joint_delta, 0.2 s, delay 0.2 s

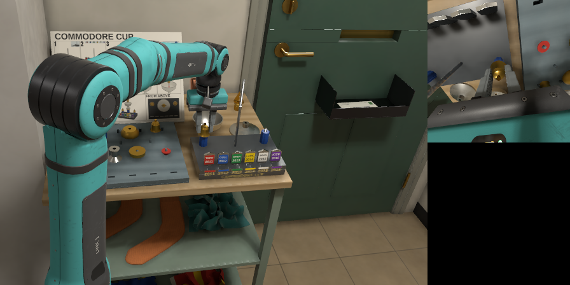R joints 22 1 108 0 71 -37, 610 -217 878, 0 0 -100, -27 96 0, 26. Camera -502 -244 1590, 82 0 -57, 5 -100 8

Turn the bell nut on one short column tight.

R500500500500501659494
